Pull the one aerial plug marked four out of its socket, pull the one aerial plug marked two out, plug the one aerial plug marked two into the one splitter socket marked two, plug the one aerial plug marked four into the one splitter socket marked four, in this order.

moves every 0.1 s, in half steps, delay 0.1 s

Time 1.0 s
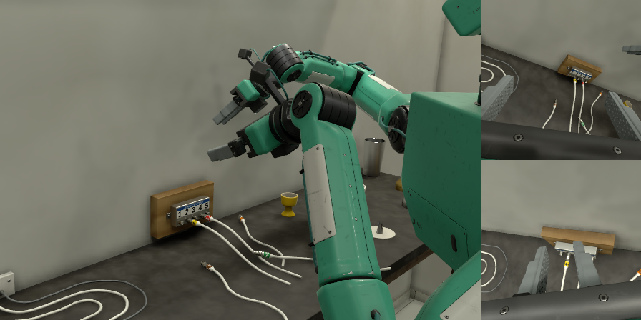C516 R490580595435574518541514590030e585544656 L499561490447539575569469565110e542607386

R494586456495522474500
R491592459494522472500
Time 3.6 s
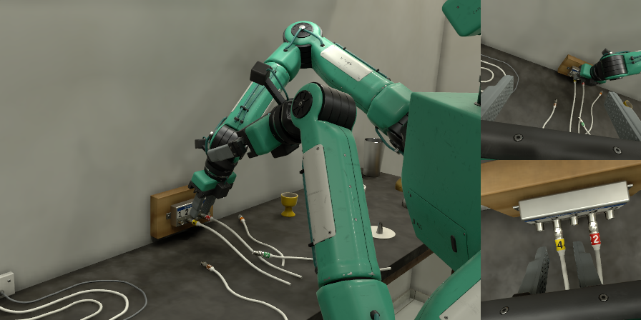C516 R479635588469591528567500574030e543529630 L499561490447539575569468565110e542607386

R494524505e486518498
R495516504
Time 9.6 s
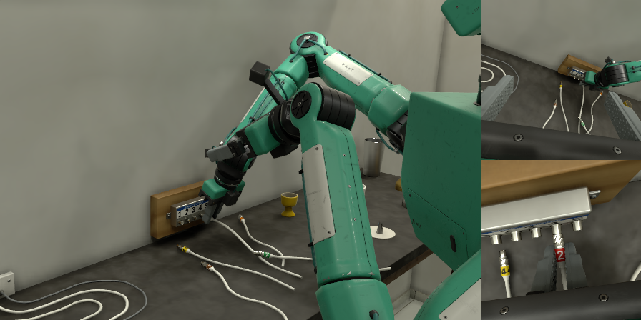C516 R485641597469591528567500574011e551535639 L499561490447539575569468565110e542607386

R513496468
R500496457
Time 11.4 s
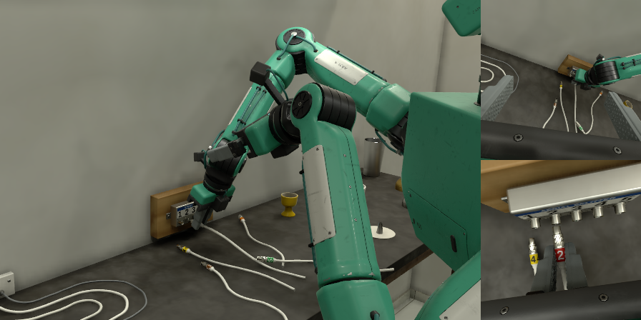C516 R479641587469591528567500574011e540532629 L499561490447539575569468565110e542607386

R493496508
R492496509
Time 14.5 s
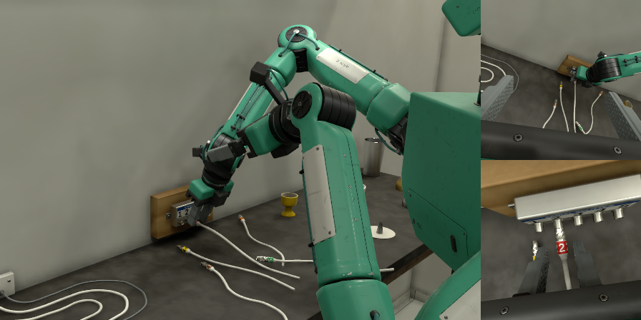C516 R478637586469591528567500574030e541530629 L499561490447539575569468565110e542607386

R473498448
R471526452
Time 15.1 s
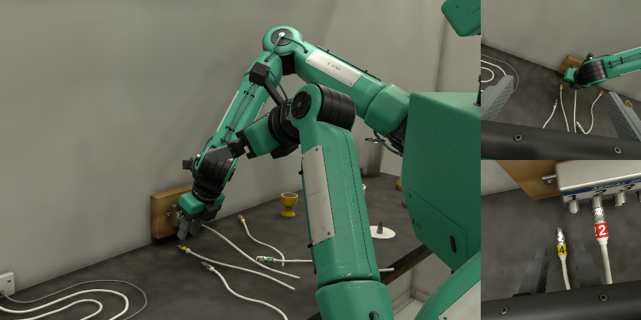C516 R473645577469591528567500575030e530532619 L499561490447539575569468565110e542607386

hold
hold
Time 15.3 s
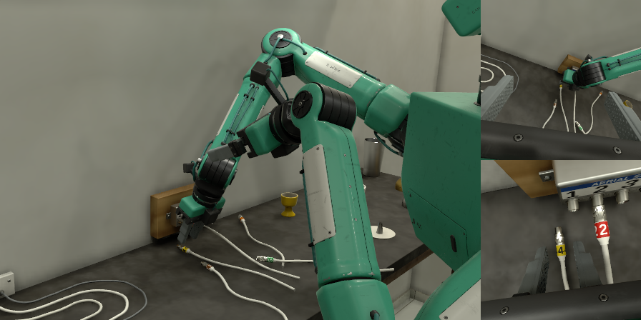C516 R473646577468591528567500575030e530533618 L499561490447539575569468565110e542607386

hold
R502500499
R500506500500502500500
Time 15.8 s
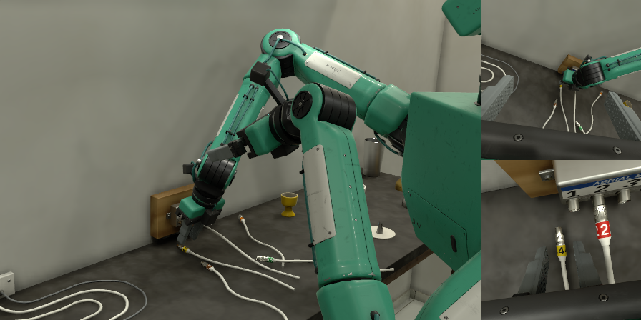C516 R473647577469591528567501574030e529534618 L499561489447539575569468565110e542607386

R498526501
R497522500e486524495
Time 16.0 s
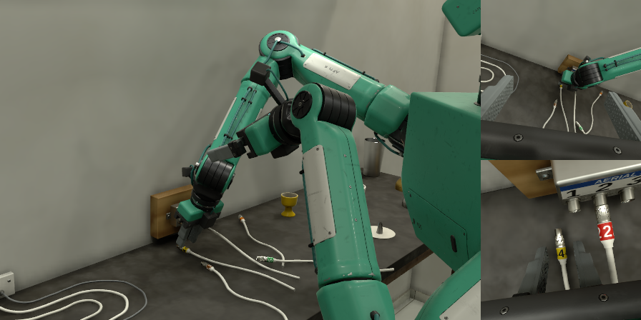C516 R472649577469591528569500573030e528535617 L499561489447539575569468565110e542607386

R502518499e489520496
R503510500
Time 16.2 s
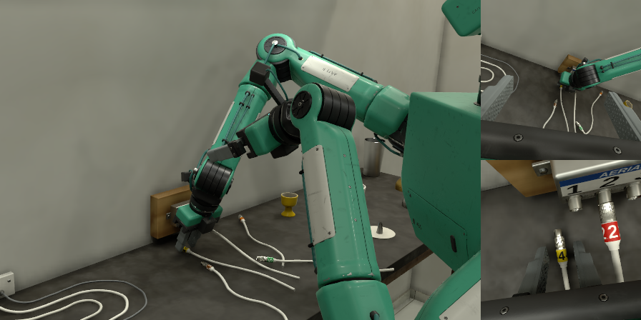C516 R472652577470591529569500572030e527537617 L499561489447539575569468565110e542607386

R502502499500500500500
hold
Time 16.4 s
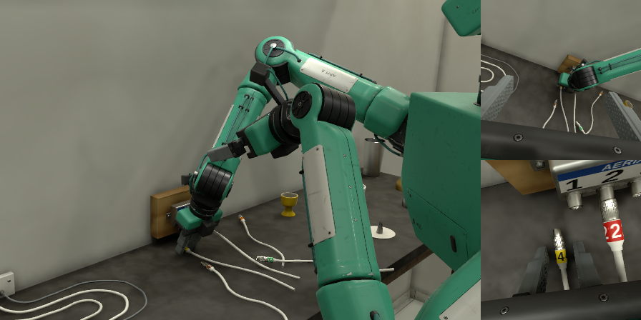C516 R472654577470591528569500572030e526538617 L499561490447539575569468565110e542607386

hold
R503496500500500500470
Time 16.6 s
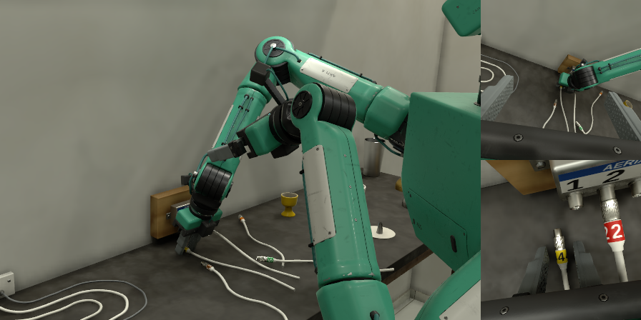C516 R472654577470591529569500572030e526538617 L499561489447539575569468565110e542607386

hold
hold
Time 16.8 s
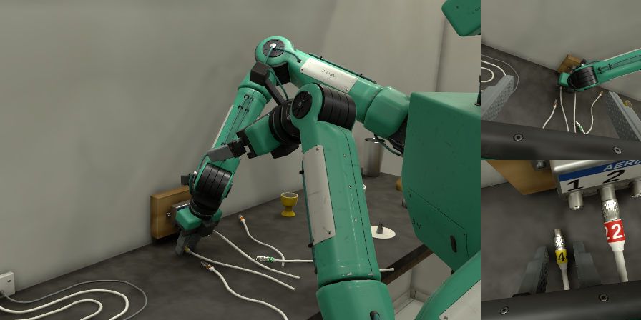C516 R472653577470591528569500572029e526538617 L499561489447539575569468565110e542607386

R502498499
hold
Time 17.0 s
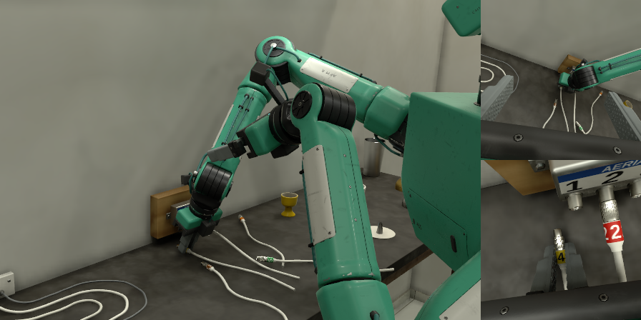C516 R472653577470591528569500572011e526538617 L499561489447539575569468565110e542607386

R502490499
R502478499
R504462499
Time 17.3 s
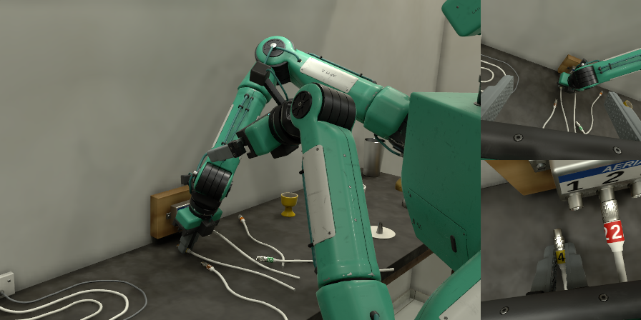C516 R472653577470591528569500572011e527537617 L499561489447539575569468565110e542607386

R508448501499498498500
R514434505499496498500
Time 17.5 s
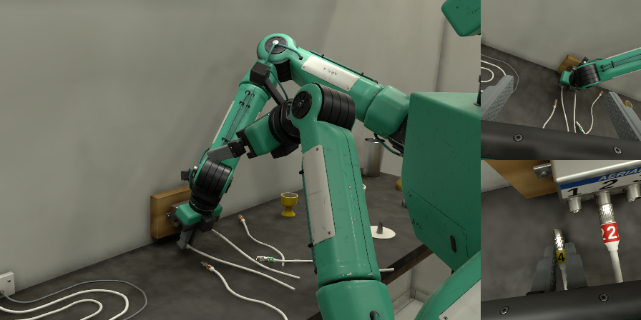C516 R472649577470591528569500572011e528535618 L499561490447539575569468565110e542607386

R520426513499496498500
R535442529
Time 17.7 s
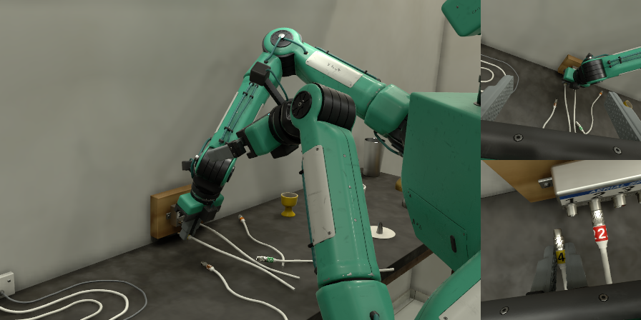C516 R474641578470591527568501574011e535529622 L499561489447539575569468565110e542607386

R545466546e557496555
R550488552e556512558
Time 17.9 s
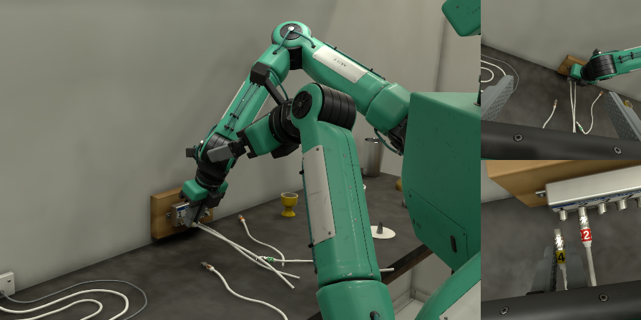C516 R476636581470592527567500574011e538528625 L499561489447539575569468565110e542607386

R550502552
R543518543
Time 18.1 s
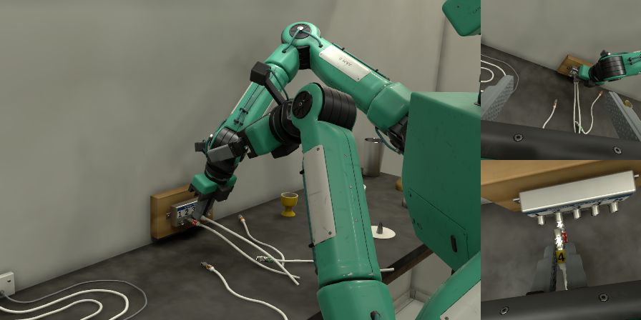C516 R483634588470592526567501574011e548530635 L499561490447539575569468565110e542607386

R531526531
R517522522
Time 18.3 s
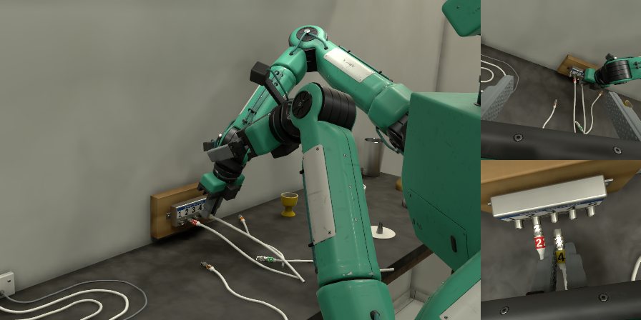C516 R487637592470592527567501574011e551532638 L499561490447539575569468565110e542607386

R507514515
hold
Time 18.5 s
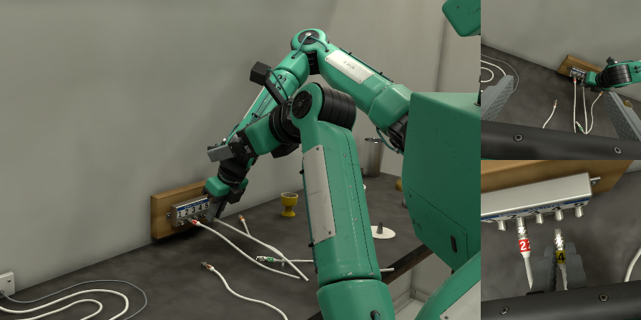C516 R488639595470592527567500574011e551534639 L499561490447539575569468565110e542607386

R501498502
hold
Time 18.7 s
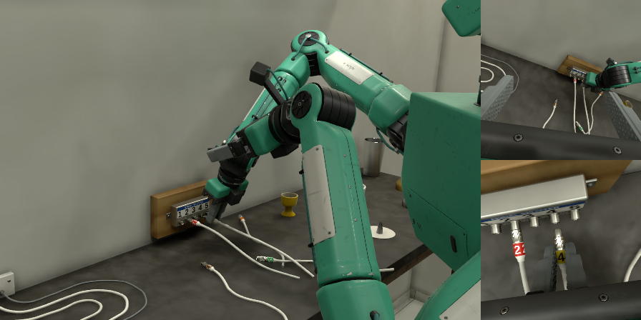C516 R488640595470592527567500574011e552534639 L499561490447539575569468565110e542607386

hold
R498498501500498500500
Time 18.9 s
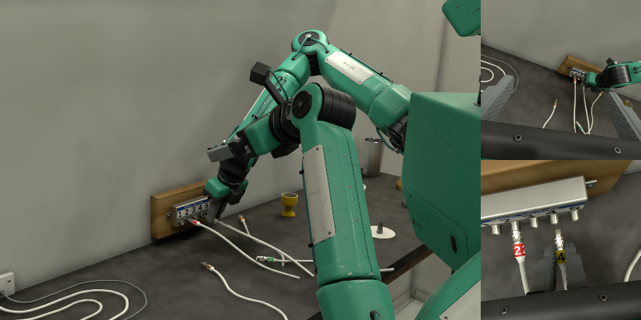C516 R488640595470592527567500574011e552534639 L499561490447539575569468565110e542607386

R494498502
R495496504
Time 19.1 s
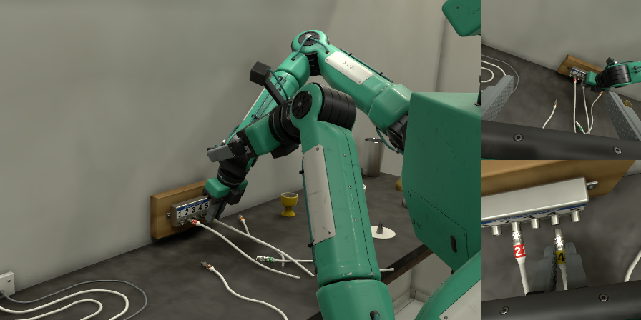C516 R487640596470592527567500575011e552534639 L499561490447539575569468565110e542607386

R495496504
R495498506
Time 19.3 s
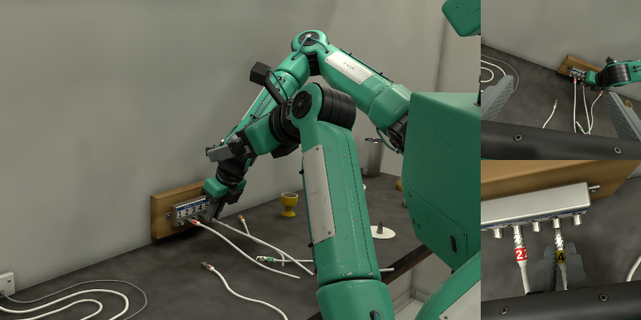C516 R486640596470592527567500575011e552534639 L499561490447539575569468565110e542607386

R493498508
R492498509
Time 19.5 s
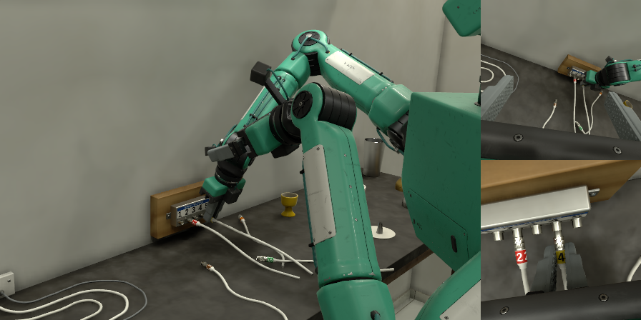C516 R486640597470592526566500575011e552534639 L499561489447539575569468565110e542607386

R488498511
R487498512
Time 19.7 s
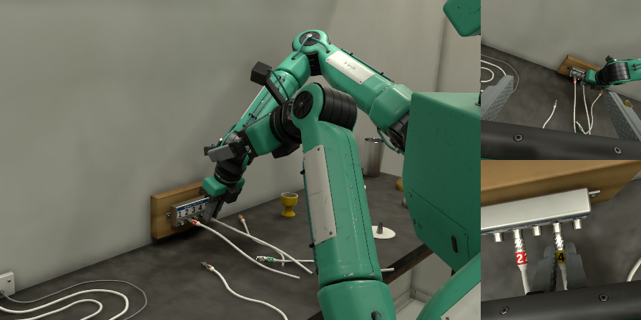C516 R486640597471592526566500575011e552534639 L499561489447539575569468565110e542607386

R485498514
hold
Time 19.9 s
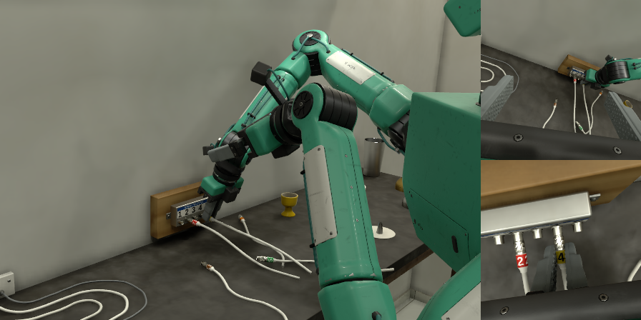C516 R485640598471592526567500575011e552534639 L499561489447539575569468565110e542607386

R492498506
R498498501
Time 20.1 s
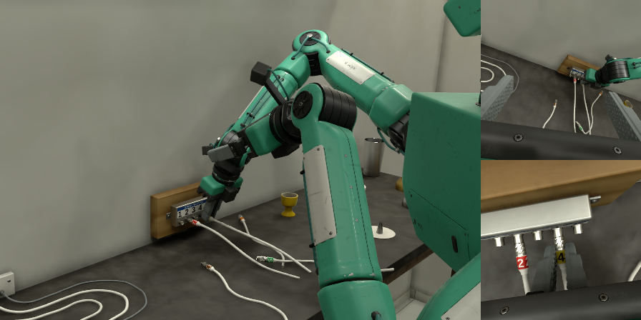C516 R485640598471592526567500575011e552534639 L499561489447539575569468565110e542607386

R503498498
R505498496
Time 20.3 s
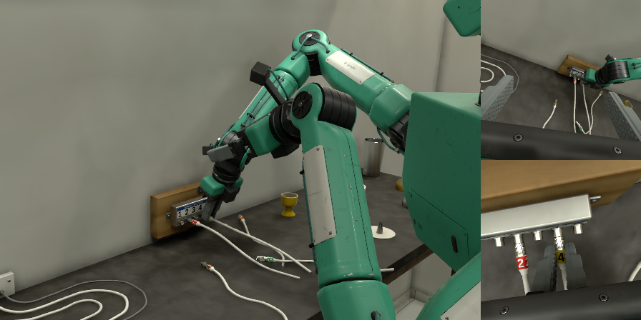C516 R485640598471592526567500574011e552534639 L499561489447539575569468565110e542607386

hold
hold
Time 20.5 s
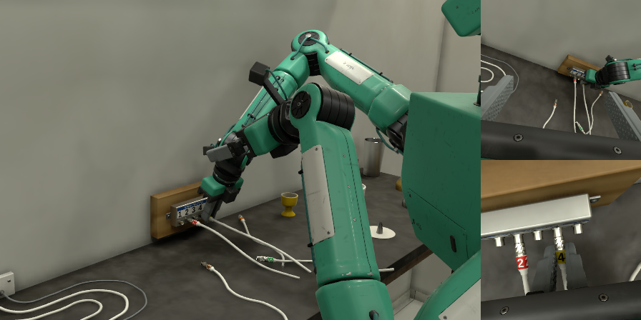C516 R485640598470592527567500575011e552534639 L499561490447539575569468565110e542607386

R503498498
R503498498500500500525 L503498498
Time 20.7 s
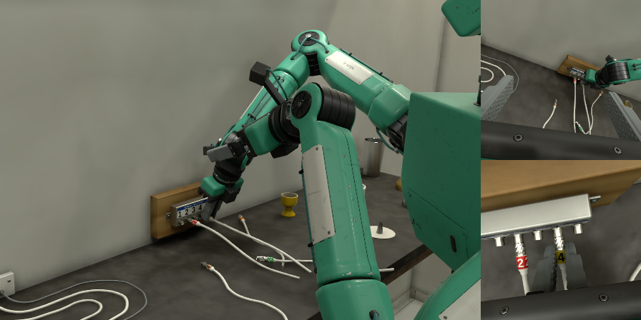C516 R485640598470591527567500575011e552534639 L499561490447539575569468565110e542607386

hold
hold
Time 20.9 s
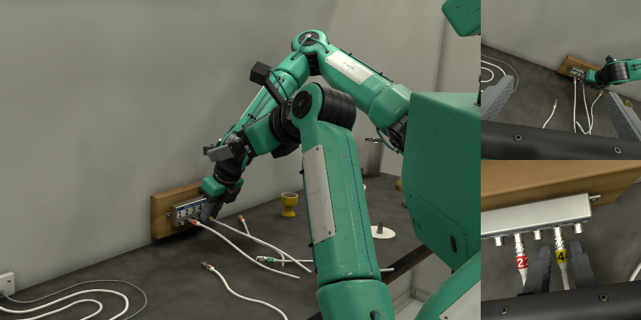C516 R485640598470592527567500575036e552534639 L499561490447539575569468565110e542607386

hold
R503496498
R505490496
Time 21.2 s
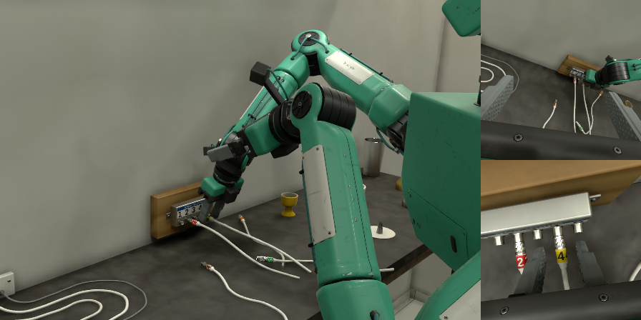C516 R485640598470592527567500575036e552534639 L499561490447539575569468565110e542607386

R508480494 L503498498
R513464488
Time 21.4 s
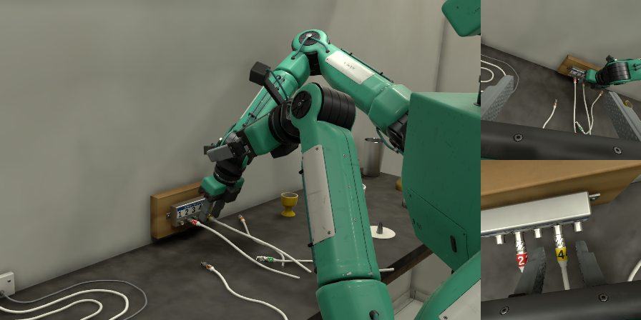C516 R485639597470592527567500575036e552533639 L499561490447539575569468565110e542607386

R518450484e519486505
R524434479e526480508
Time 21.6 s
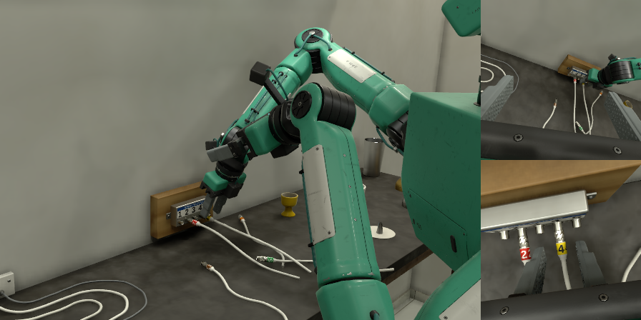C516 R487633595470592527567500575036e555531640 L499561490447539575569468565110e542607386

R526424478e529474505
R526426478e526474501
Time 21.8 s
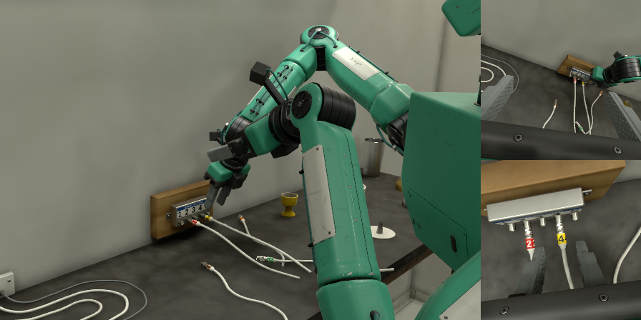C516 R490625593469591526566501575036e559529641 L499561490447539575569468565110e542607386

R523438480
R515454486
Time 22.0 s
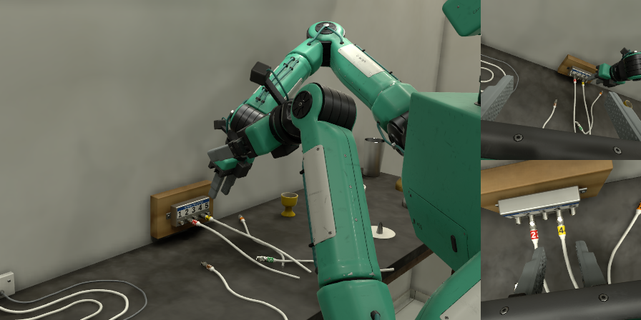C516 R492618591469591526566501575036e562526642 L499561490447539575569468565110e542607386

R510472490
R506486495
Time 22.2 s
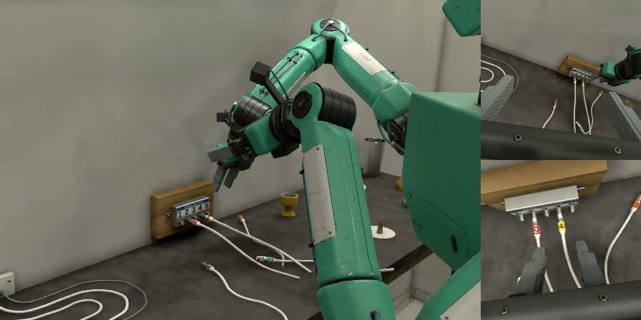C516 R493615590470591527566500575036e563526642 L499561490447539575569468565110e542607386

hold
hold
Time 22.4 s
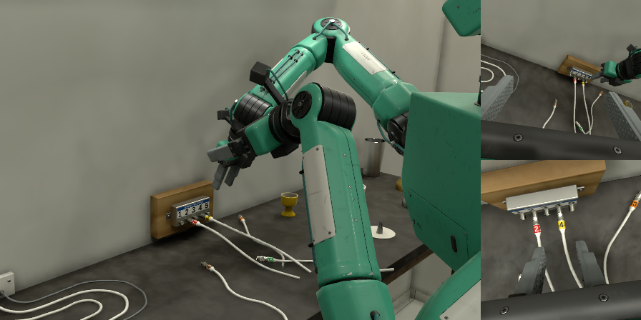C516 R493615590470592527566500575036e563525641 L499561490447539575569468565110e542607386

hold
hold
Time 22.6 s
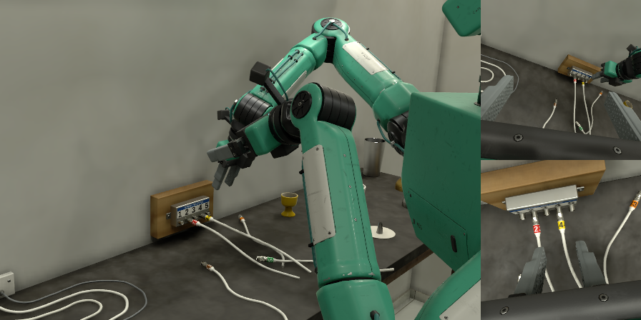C516 R493615590470592527566500575036e563525641 L499561490447539575569468565110e542607386

hold
hold
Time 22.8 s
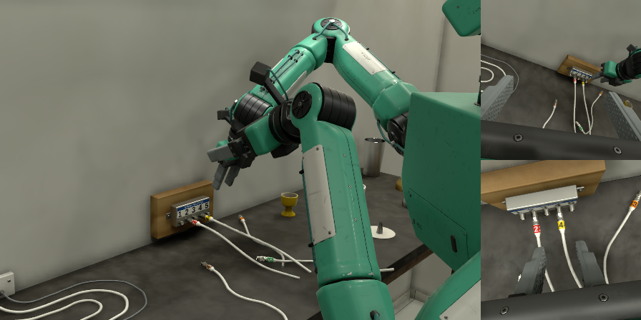C516 R493615590470592527566500575036e563525641 L499561490447539575569468565110e542607386

hold
hold
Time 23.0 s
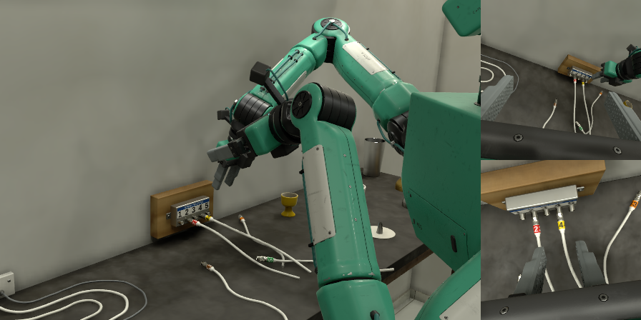C516 R493615590470592527566500575036e563525641 L499561490447539575569468565110e542607386

done
